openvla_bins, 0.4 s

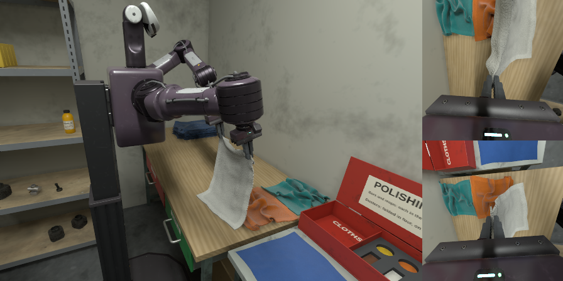R 149 58 857, 20 88 44, -87 37 -33, 5. L 48 -26 1039, 20 88 44, -87 36 -33, 4. Base. Camera 1441, 3 -94 -34

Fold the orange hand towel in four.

131 88 138 134 133 116 0 130 86 138 135 133 117 4 128 128 128
